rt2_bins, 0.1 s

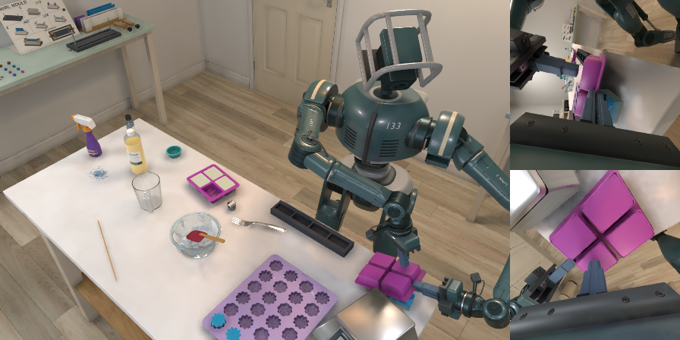R 384 221 1003, 6 31 -95, -64 -72 -27, 0. L 422 277 968, -18 -93 -31, 5 31 -95, 3. Base. Camera 1283 243 2053, -65 -38 -65, -49 87 -2

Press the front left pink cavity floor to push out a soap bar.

0 128 129 123 128 128 128 255 128 128 128 128 128 128 255 128 128 128
